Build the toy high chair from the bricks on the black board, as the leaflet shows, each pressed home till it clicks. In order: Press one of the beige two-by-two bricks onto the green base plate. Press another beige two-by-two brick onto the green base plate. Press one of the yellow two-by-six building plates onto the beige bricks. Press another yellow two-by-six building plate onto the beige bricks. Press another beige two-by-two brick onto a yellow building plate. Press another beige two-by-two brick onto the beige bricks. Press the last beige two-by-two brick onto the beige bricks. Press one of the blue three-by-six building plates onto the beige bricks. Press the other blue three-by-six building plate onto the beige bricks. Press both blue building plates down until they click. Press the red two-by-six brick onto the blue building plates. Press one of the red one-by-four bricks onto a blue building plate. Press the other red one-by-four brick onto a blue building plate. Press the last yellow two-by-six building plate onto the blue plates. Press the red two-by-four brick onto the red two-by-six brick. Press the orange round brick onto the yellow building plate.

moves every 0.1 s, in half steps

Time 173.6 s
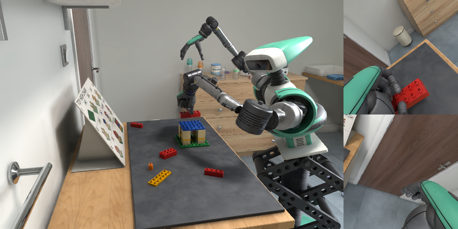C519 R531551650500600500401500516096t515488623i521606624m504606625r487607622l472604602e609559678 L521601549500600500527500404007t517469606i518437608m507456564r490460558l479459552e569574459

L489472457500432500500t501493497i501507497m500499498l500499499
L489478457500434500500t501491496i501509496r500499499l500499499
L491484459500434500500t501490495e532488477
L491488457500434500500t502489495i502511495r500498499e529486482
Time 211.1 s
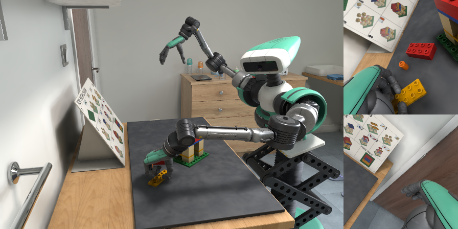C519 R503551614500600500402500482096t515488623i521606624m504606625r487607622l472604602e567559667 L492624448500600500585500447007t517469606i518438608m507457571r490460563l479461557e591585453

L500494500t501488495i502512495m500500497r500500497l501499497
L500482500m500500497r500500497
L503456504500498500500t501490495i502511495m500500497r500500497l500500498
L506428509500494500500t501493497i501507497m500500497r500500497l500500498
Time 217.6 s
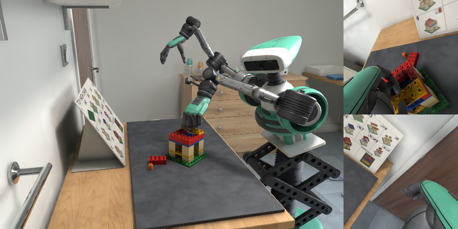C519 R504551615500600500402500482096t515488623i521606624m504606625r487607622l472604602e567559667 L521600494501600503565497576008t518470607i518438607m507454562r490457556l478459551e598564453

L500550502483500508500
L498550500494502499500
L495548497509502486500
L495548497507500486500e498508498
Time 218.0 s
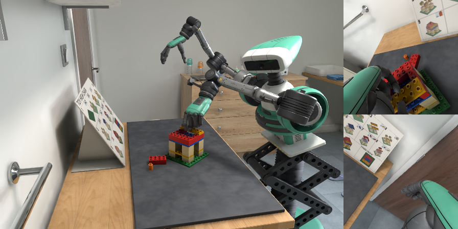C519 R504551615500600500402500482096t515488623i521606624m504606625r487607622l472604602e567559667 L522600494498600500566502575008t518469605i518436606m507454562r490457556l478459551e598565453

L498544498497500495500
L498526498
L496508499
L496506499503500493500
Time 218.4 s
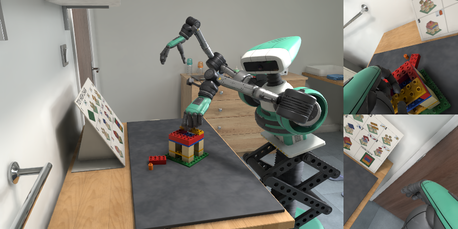C519 R503551615500600500402500482096t515488623i521606624m504606625r487607622l472604602e567559667 L521600494499600499565502576008t518469606i518438607m507454562r490457556l478459551e598564453

L498508500
hold
hold
L498504500t501491496i502509496
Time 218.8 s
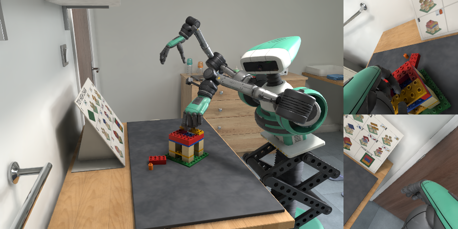C519 R503551614500600500402500482096t515488623i521606624m504606625r487607622l472604602e567559667 L521600494500600500565500576008t518470607i518438608m507454562r490457556l478459551e598563453

L498498500t500497499i500503499
L498488500t500501500i500499500
L498480502t500502500
L500482502t500503500i500498500
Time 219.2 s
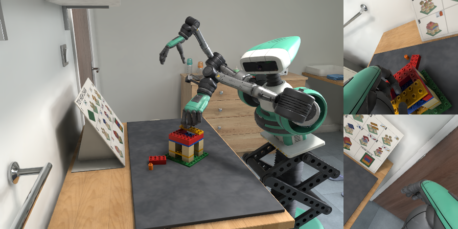C519 R503551614500600500402500482096t515488623i521606624m504606625r487607622l472604602e567559667 L521597494500600500565500576010t518471607i518438608m507454562r490457556l478459551e598563454

L500496502t500502500i500497500m500501503r500501502l500501501
L500512502i499497500m500502507r500503503l501503503
L500524500t500500499m500502507r500501505l500502505
L500530500502500498500m500501507r500501503
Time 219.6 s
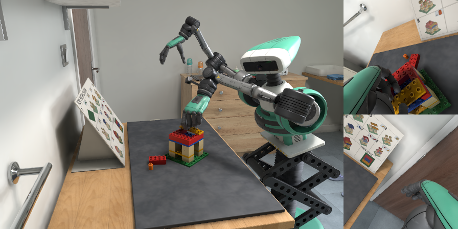C519 R503551614500600500402500482096t515488623i521606624m504606625r487607622l472604602e567559667 L521599495501600500566500576012t518473607i517434608m507457569r490459560l478461555e598563454

L500530498505500495500m500500505r500500502l500500502
L500532500507500492500r500500502l501500502e500506498
L500538500507500492500r500500502
L500538502496502501500t500499500i500500502r500501504l501500503
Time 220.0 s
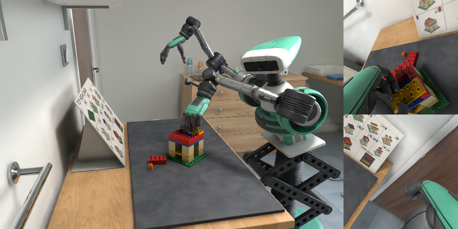C519 R503551615500600500402500482096t515488623i521606624m504606625r487607622l472604602e567559667 L521601494501600503565497576011t518472604i518434604m507457573r490459563l479461557e598564453

L503534504485502507500t500495500i500504502m500500499r500500501l500500501
L500518502490502502500t501491499i501508500m500500497r500499498l500499498
L498502498501500494500t501491500i501509500r500500497l501500497
L498498498m500500497r500500497l501499497
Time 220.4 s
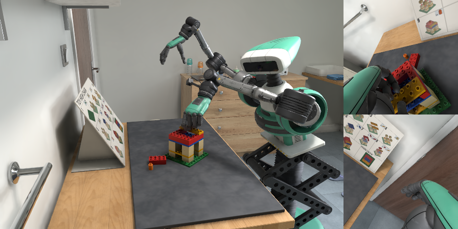C519 R503551614500600500402500482096t515488623i521606624m504606625r487607622l472604602e567559667 L521600495499600499565501576007t518469605i518437606m507457570r490459562l479461556e598564454

Lm500500497r500500497l501499498
Lt501494498i501504499m500500497l500500498
Lt500496498i500503499m500500497r500499497l500500498
Lt500499499i500501500m500500497l500500498
L498502500m500499498l500499499
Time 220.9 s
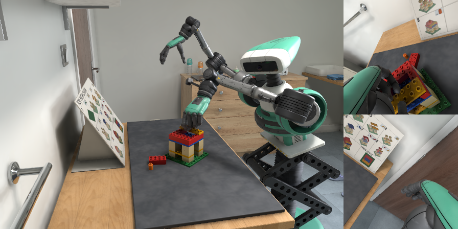C519 R503551614500600500402500482096t515488623i521606624m504606625r487607622l472604602e567559667 L521600495500600499565501576007t518469606i518437607m507456566r490458558l479460553e598563454

L498498500t499500500i500500501m500499500r499500501l500499501
L498494500t500501500i500499500m500500502r499500502l500500502
L500488500i500499500m500501503r500501503l500501503
L500484500t500499500i500501500m500501504r500501503
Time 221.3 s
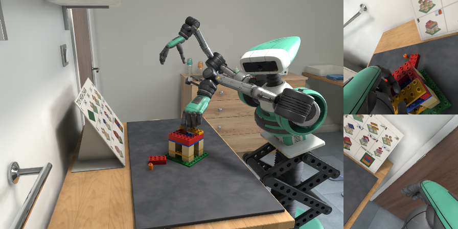C519 R503551614500600500402500482096t515488623i521606624m504606625r487607622l472604602e567559667 L521599495500600499566501575008t517470606i518436607m507456567r490458559l478460554e598563454

L500484500t500501500i500499500r500501503l501500502
L500490500t500503501i500498501m499500506r500501505l501501504
L500498502
L500510502r500500502l500500502
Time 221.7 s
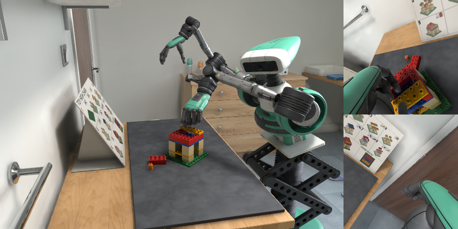C519 R503551614500600500402500482096t515488623i521606624m504606625r487607622l472604602e567559667 L521597495500600499566501576011t518472606i518434608m506457573r490460565l479461559e598562454

L500522502r500500501l500500501
L500532500498500502500
L500534500495500505500r500500501e503504495
L502538502493500506500
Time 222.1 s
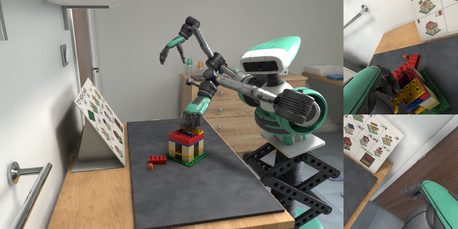C519 R503551614500600500402500482096t515488623i521606624m504606625r487607622l472604602e567559667 L521600495497600497565504576011t517472605i518434606m506457574r490460566l479461560e598563454

L502546502
L500546498506502491500i499500502
L495540495516502480500
L497520495511502483500t500503505i499502505
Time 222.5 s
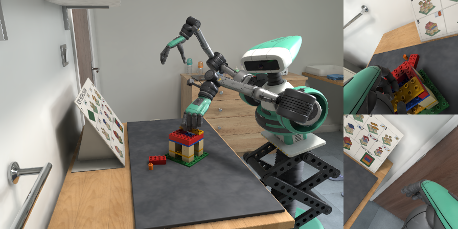C519 R504551615500600500402500482096t515488623i521606624m504606625r487607622l472604602e567559667 L521601495498600500566501576011t517471603i518433604m506457574r490460566l479461560e598564453

L498502498499500494500t500503505i499502505
L500500500i499501506
Lt500502503i499499505
Li499498504
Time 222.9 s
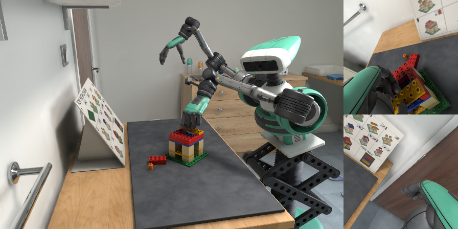C519 R503551614500600500402500482096t515488623i521606624m504606625r487607622l472604602e567559667 L521599495500600500565500576011t517472607i518436608m506457574r490460566l479461560e598563454

Li499497503
hold
Lt500501500
L500500498500500500500i499497502
hold
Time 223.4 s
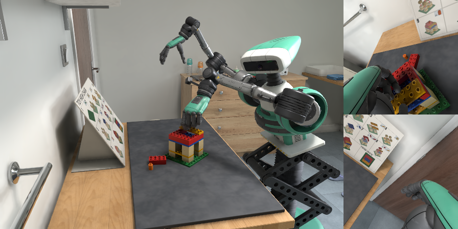C519 R503551614500600500402500482096t515488623i521606624m504606625r487607622l472604602e567559667 L521599495500600499566501575012t517473608i517435609m506457574r490460566l479461560e598563454

Lt500500499i499497501
L500502500t500499498i499497500
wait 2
Li500500499
L500498500i500502498
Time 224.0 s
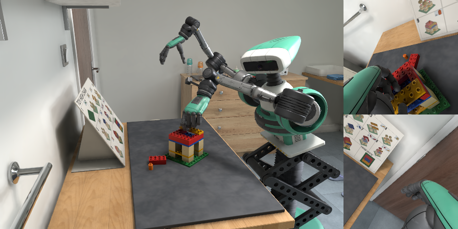C519 R503551614500600500402500482096t515488623i521606624m504606625r487607622l472604602e567559667 L521599495500600499566500576013t517472606i517432609m506457574r490460566l479461560e598563454

L500490500
L500482500
L502486500i500501500
L504498499
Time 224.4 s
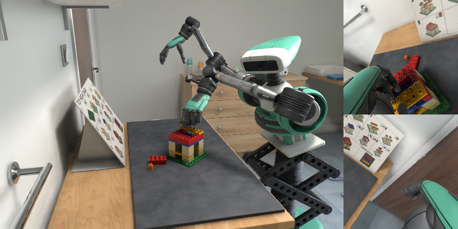C519 R503551614500600500402500482096t515488623i521606624m504606625r487607622l472604602e567559667 L521597495500600500566500576012t517472606i517433608m506457574r490460566l479461560e598562454

L504512499
L502524500
L500532500504500497500
L498538498507500494500
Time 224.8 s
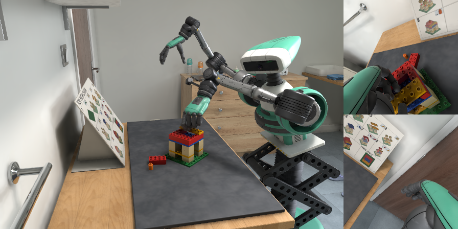C519 R503551614500600500402500482096t515488623i521606624m504606625r487607622l472604602e567559667 L521600494500600500565500576011t517472606i518434606m506457574r490460566l479461560e598564453

R500500500 L500546500509500492500
L500556500
L500556502494502499500
L493504497500500498500i499500506
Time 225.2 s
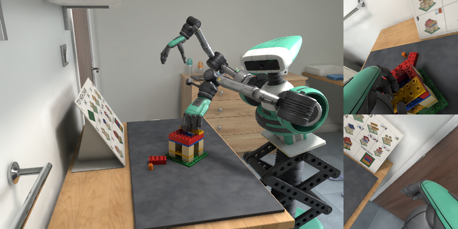C519 R504551615500600500402500482096t515488623i521606624m504606625r487607622l472604602e567559667 L521601495498600502565500576011t517471603i518433603m506457574r490460566l479461560e598565453

L491506496503500495500i499501507
Lt500502504i499501506
Lt501500502i499498505
L500514500
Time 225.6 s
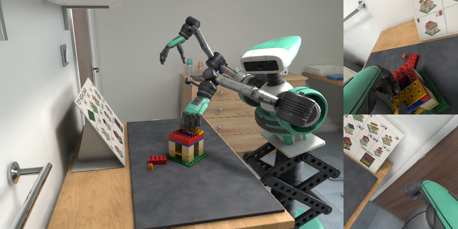C519 R503551615500600500402500482096t515488623i521606624m504606625r487607622l472604602e567559667 L520600494499600503565498576011t517472607i518436607m506457574r490460566l479461560e598565453

Li499497504
L500516500502500498500
L500514500t502500500i499496504
L500510500
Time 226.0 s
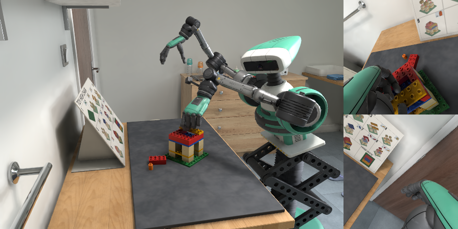C519 R503551614500600500402500482096t515488623i521606624m504606625r487607622l472604602e567559667 L520600494498600504565498576011t517472607i518436608m506457574r490460566l479461560e598565453

L500504500
L500498498i499495504
L500494498
L502494500t499500499i499497500
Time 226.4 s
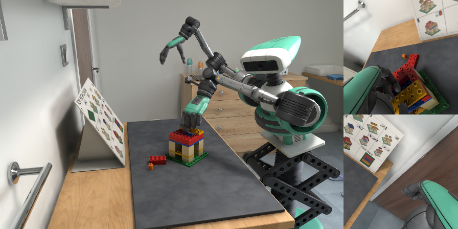C519 R503551614500600500402500482096t515488623i521606624m504606625r487607622l472604602e567559667 L520599494499600504565498576013t518472607i517432611m506457574r490460566l479461560e598565453

L505494503i500502497
L507506503i501503497
L504520501
L502532502498500500500i500501499e500506498
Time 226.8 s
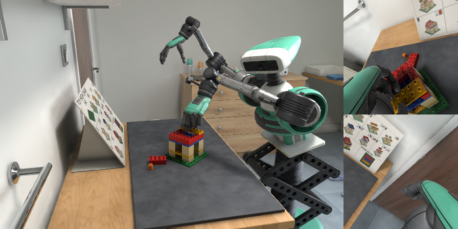C519 R503551614500600500402500482096t515488623i521606624m504606625r487607622l472604602e567559667 L521600494499600504565498576012t517472606i518434608m506457574r490460566l479461560e598565453

L502542502495500503500e502504498
L503552504493500504500
L502564502494500501500
L500566498504502491500t500502504i499501504
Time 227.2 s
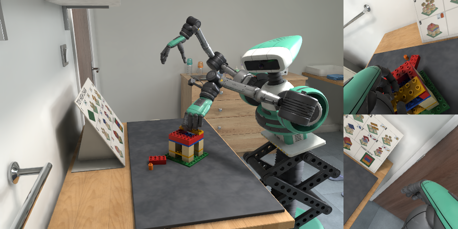C519 R504551615500600500402500482096t515488623i521606624m504606625r487607622l472604602e567558667 L521601495493600500564505576010t517470602i518433604m506457574r490460566l479461560e599565452

R491504494 L493506495502500498500t500503506
L491504496498500500500t500503507i499503507
Lt500503506i499501506
L500514498500500498500t501503504
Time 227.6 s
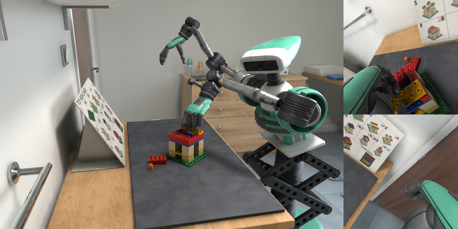C519 R503551614500600500402500482096t515488623i521606624m504606625r487607622l472604602e567559667 L520600494491600499564506576010t516472606i518436608m506457574r490460566l479461560e599565452

hold
Lt501503503
Li499498502
Li499497502
L500512500
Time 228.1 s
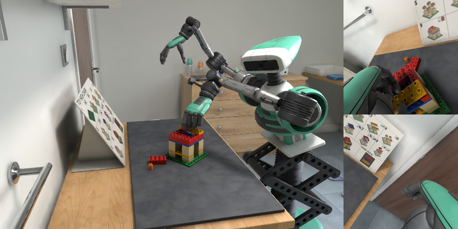C519 R503551615500600500402500482096t515488623i521606624m504606625r487607622l472604602e567559667 L521600494492600500564506576010t517471607i517436609m506457574r490460566l479461560e599565452

L500506498t502503503
L498500498t502504503i499497501
L498496500i500497501
L502494502t501503501i500499498
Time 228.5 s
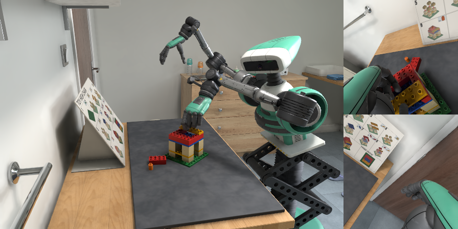C519 R503551614500600500402500482096t515488623i521606624m504606625r487607622l472604602e567559667 L520599494493600500564505576014t518474609i517433610m506457574r490460566l479461560e599565452

L507498503i501501498
L506508501t500500498i500501498
L504522501t499498498e502504498
L500534500504500497500i500501500e503506495
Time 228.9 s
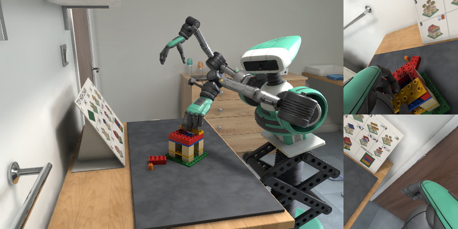C519 R503551614500600500402500482096t515488623i521606624m504606625r487607622l472604602e567559667 L521600494492600499564505577014t518474607i517434607m506457574r490460566l479461560e599565452

L500540500505500495500t499498499
L500552500508500490500
L500562500t499497499
L503560504497502496500t500496499i499501507
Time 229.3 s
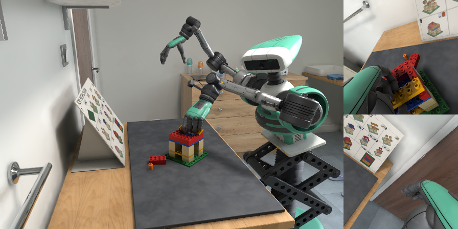C519 R503551614500600500402500482096t515488623i521606624m504606625r487607622l472604602e567558667 L521603493492600503563503577011t517472606i519435599m506457573r490460566l479461560e600566451

L506550509487502505500t500499500i498500511
R496502499 L496502499503500495500i498499512
L496502501502500500500i498498513m501500503
L496510501498500502500i498497511
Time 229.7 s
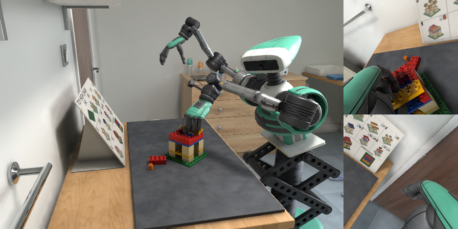C519 R503552614500600500402500482096t515488623i521606624m504606625r487607622l472604602e567559667 L520603493488599500563508577012t517472607i517434611m506457573r490460566l479461560e600567451

L500508502i499499503m500499500
Li500501497
Li501501495m499500502
hold
L500504500500500498500t500501499i500498498m500500503
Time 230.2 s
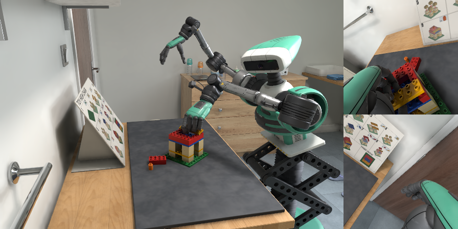C519 R503551614500600500402500482096t515488623i521606624m504606625r487607622l472604602e567558667 L520603493488599499563509577012t517472607i517434608m506457573r490460566l479461560e600567451

L502506502500500492500t499508499i499493499
L503506504501498485500t499511499i499489500
L501506504502498481500t498513500i499491500m500500503
L499506504502500481500t499507500
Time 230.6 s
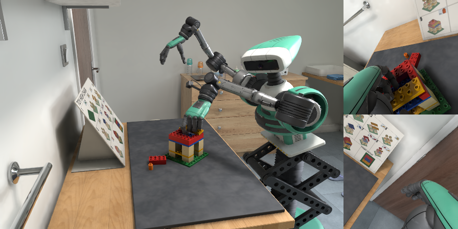C519 R503551614500600500402500482096t515488623i521606624m504606625r487607622l472604602e567558667 L521603494497600499563502578029t516484607i516423607m506457574r490460566l479461560e598566452

L499506504t500502500
L498506502501500496500
Lt500499500
L498504502
L498500502m500499502
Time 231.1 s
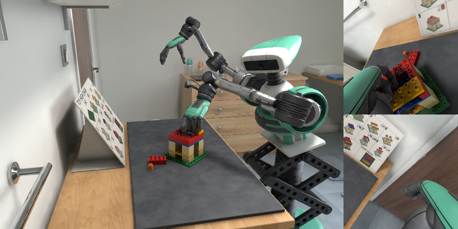C519 R503551614500600500402500482096t515488623i521606624m504606625r487607622l472604602e567558667 L521603494500600500563500578029t516484607i516423607m506457575r490460566l479461560e597566453

L498492502
L498482500
L500474500m500500499e499486506
L500472500e501484506
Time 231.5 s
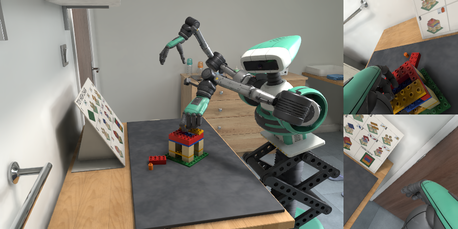C519 R503551614500600500402500482096t515488623i521606624m504606625r487607622l472604602e567558667 L521599494501600500563500578029t516484607i516423607m506456575r490460566l479461560e597565454

L502474500e501484506
L500486500e500494502
hold
hold
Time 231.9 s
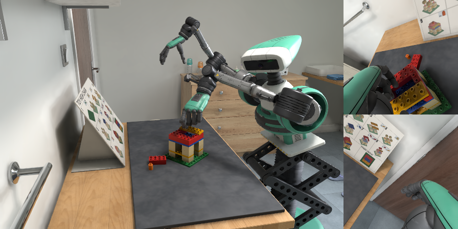C519 R503551614500600500402500482096t515488623i521606624m504606625r487607622l472604602e567558667 L521597494501600500563499578029t516484607i516423607m506456575r490460566l479461560e597563455

hold
L502500500t501495499i500503500
L504500501t502490499i501509500
L504502501t501493500i500504500
L502504502t500498499i500502499m500500498r500500499l500500499
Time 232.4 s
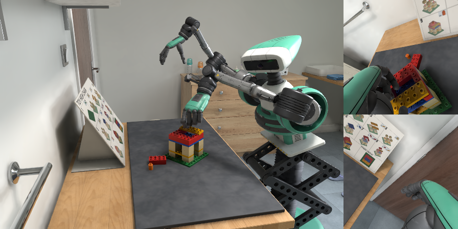C519 R503551614500600500402500482096t515488623i521606624m504606625r487607622l472604602e567558667 L521597495501600500563499578020t517477606i517428607m506456575r490460566l479461560e597563454

L500508500t499504500i500502500m500500499r500499500l500499500
L500508500t500501500i500504501
L500508500t501498501m500500501
L500506500t501496500i501504500
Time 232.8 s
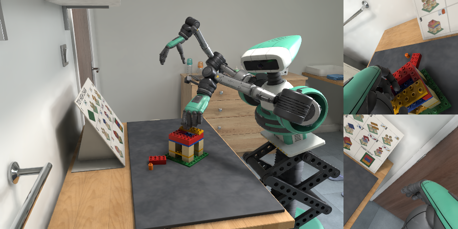C519 R503551614500600500402500482096t515488623i521606624m504606625r487607622l472604602e567558667 L521598495501600500563499578018t517477606i517431608m506456574r490459566l478460560e597563454

L500506500t501496500r500501500l500501500
L502506500t500496500i500502500
L502506500t500498499i500504499m500500499r500500499l501500499
L500504500t500502500i500501500m500501500r500499500l501500500
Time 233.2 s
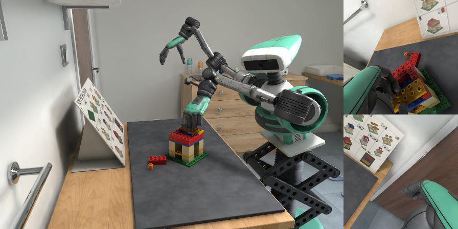C519 R503551614500600500402500482096t515488623i521606624m504606625r487607622l472604602e567558667 L521600495501600500563500578013t517473606i517434608m506456574r490460566l478461559e597564454

Lt500498498i501504498m500500499r500500499l500500499
Lt500493498i501507497m500500497r500500497l500500497
Lt500498500i499499501m500500501r500501500l500500501
Li499498501r500500501l500500501
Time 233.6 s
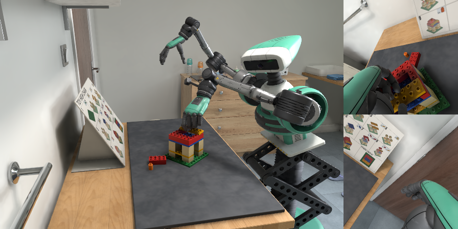C519 R503551614500600500402500482096t515488623i521606624m504606625r487607622l472604602e567558667 L521600495501600500563499578012t517473606i518435608m506457573r490460565l479461559e597564454

Lt501498500m500500502r500500502
L500498498505500497500i500498500
L497496496512500491500
L497498496514500489500
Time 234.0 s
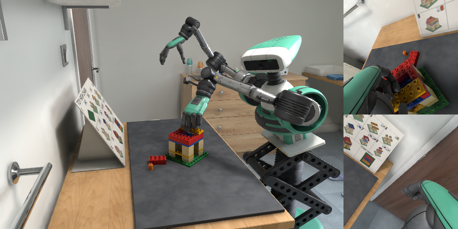C519 R503551614500600500402500482096t515488623i521606624m504606625r487607622l472604602e567558667 L521600495505600505563493577012t517472607i518433608m506457574r490460566l478461559e597564454

L497500496512500489500i500501500
hold
hold
hold
hold
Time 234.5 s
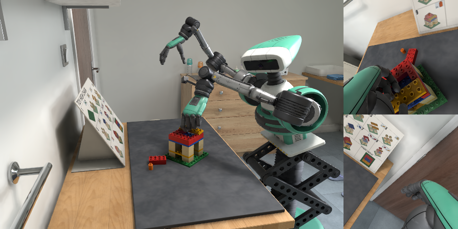C519 R503551614500600500402500482096t515488623i521606624m504606625r487607622l472604602e567558667 L521600494508599509563488577012t517473607i518434607m506457574r490460566l478461559e596565454

Lt500499499i500504501
hold
Li501505500
L500500500502500500500t500496498i500502499
